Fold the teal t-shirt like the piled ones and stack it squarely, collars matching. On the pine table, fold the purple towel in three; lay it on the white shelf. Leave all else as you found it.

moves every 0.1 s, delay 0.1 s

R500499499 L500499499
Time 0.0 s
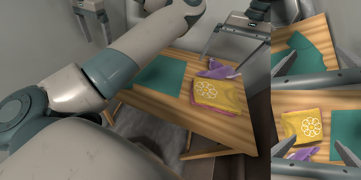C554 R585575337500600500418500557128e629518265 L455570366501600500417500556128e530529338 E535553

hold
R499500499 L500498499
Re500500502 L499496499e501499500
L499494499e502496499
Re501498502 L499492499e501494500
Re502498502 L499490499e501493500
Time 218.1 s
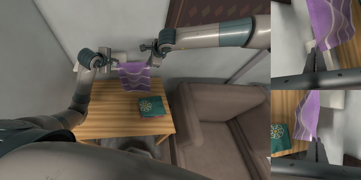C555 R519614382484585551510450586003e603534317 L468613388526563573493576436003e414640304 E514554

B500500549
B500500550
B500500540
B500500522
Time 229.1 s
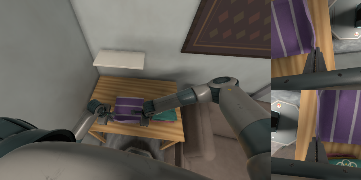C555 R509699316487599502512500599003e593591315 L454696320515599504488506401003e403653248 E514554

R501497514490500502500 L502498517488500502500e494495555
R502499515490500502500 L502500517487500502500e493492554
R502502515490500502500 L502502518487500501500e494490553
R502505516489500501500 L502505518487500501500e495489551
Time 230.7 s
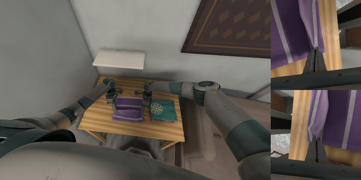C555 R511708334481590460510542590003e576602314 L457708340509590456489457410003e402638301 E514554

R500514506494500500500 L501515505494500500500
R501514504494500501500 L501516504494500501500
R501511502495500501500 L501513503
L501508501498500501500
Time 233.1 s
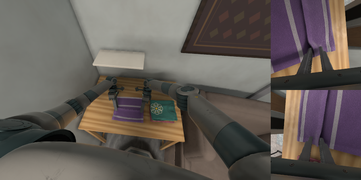C555 R511714345481587455510547588025e558608312 L457714350508587452489453412022e409634311 E514554

R502494519507499499500 L500494519507499500500
R503492522511498497506 L499493522511499501507
R504491527514497496500 L498492526514499501500
R504490530514497496503 L498491529515498501503
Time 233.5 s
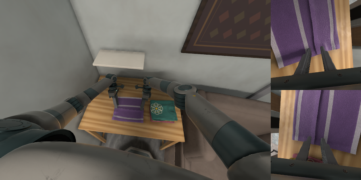C555 R512712351482590461510541590031e558606313 L457712356508590458490458410031e409633312 E514554

R504491531514497496500 L498491531515498501500
R503492532514497496500 L497493531515498501500
R503496529513497496500 L498496529513499501500
R503498527511498497500 L498499526511500502500
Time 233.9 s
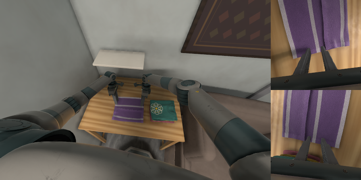C555 R513710363489597477508524597034e559600317 L455710367508597476493476403034e406632312 E514554

R503501525509499498500 L499502523509500502500
R504504524509500498503 L500504522509500502503
R504507522509500498500 L499507521509500501500
R503508519508500497500 L500508519508501501500e504498505
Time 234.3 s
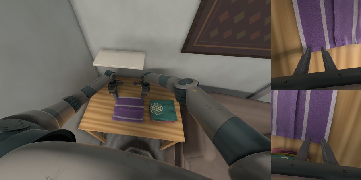C555 R514711372492599487507513599037e555600316 L455711376506599486493486401037e407632313 E514554

R503506513 L500506513506501501500
hold
hold
R501498498501500500500
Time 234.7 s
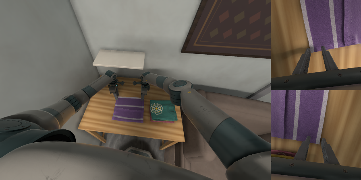C555 R514713377494600493508508599037e551601315 L455713380505600492492492401037e407631314 E514554

hold
hold
R501498498
hold
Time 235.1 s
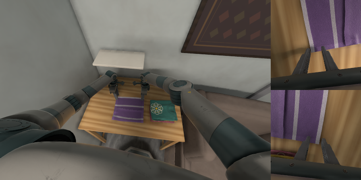C555 R514713377494600493508507599037e551601316 L455713380505600492492493401037e407631314 E514554

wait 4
R501498497
R501497496
hold
hold
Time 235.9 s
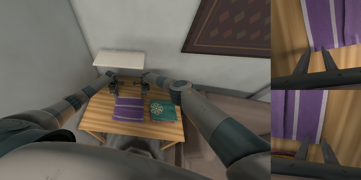C555 R514713376494600493508507599037e552601316 L455713380505600492492493401037e407631314 E514554

hold
hold
hold
Re492498500
hold
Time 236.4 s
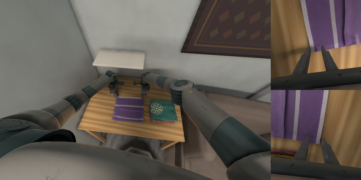C555 R514713376494600493508507599037e552601316 L455713380505600492492493401037e407631314 E514554

Re490493503
hold
Re489492503
L500498499
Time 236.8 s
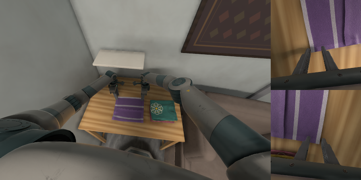C555 R514713376494600493508507599037e551598317 L455713380505600492492493401037e407631314 E514554

R501499498e488495501 L500499499
R502502498e487504497 L500502499
R502505500e484513492 L501506500500499500500
R501509500501499500500e480522487 L501510500
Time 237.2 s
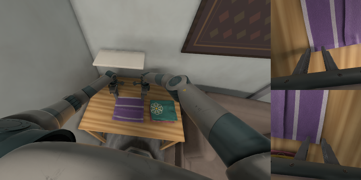C555 R514714377494600493508507599037e548597317 L455714380505600492493493401037e408631314 E514554

R503513497500499500500e475527482 L501511500
R505514494e472525482 L501511500
R503509495e473520483 L501510500
R501503498501500500500e481511488 L501506500501499500500
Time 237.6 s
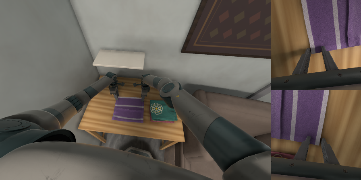C555 R515719376494600493507508599037e540604312 L455718381505600492493492401037e410632314 E514554

R500498499502500500493e489508494 L501502499501499500493
R500498497501500500500 L501501497
R501499495500500500495 L501501496500500500495
R502500494e505497503 L501501495
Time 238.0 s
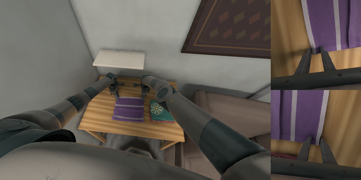C555 R515719377494600494507507600025e537607311 L455719381505600493494493400025e410632314 E514554

R502499493500500500494e514490510 L500501494500500500494
R502499492e518487511 L500501493
R501499492500500500494e515490508 L500501494500500500495
R501499492e512494505 L500501493
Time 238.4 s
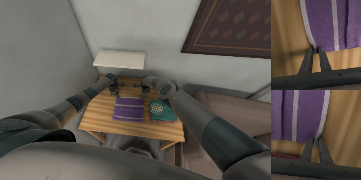C555 R515719376494600494507507600013e542602314 L455719380505600493494493400013e409633313 E514554

R501499492500500500496 L500501493500500500495
R501499492 L500501493
R500500492 L500502493
hold
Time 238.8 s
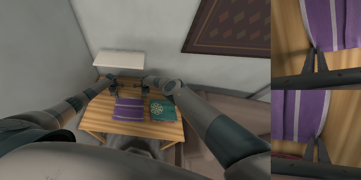C555 R515719374495600494507507600011e546600316 L455718378505600493494493400008e408633312 E514554

R500499495500500501497
hold
R501500497500500500495
hold
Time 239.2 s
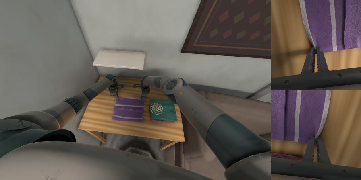C555 R515719374494600494507507600005e547599317 L455718378505600493494493400008e408633312 E514554

hold
hold
hold
R501499497500500500490
hold
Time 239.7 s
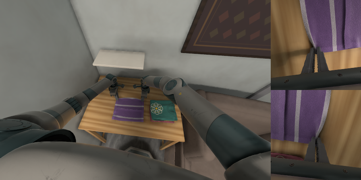C555 R515719374495600494507507600005e546599316 L455718378505600493494493400008e408633312 E514554

hold
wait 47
Le509507496
Le515513491
Le521517487
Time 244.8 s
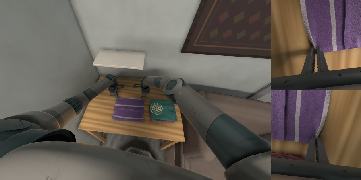C555 R515719374495600493507507600005e546599316 L455718378505600493494493400008e409635310 E514554

Le523517487
Le525517487
Le526516487
Le524513489
